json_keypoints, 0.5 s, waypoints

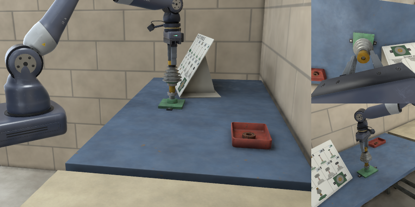R 621 -77 188, 1 0 -100, 37 93 0, 43. Base. Camera -176 -1168 382, 53 81 -27, 84 -55 -1
{"arm": {"points": [619.9, -76.5, 308.1, 609.0, -106.0, 188.0, 632.6, -47.3, 188.2]}, "base": [0.0, 0.0, 0.000]}

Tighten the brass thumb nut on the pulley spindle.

{"arm": {"points": [620.4, -76.1, 307.7, 617.4, -85.6, 187.7, 624.8, -67.0, 187.7]}, "base": [-0.1, -0.2, 0.000]}
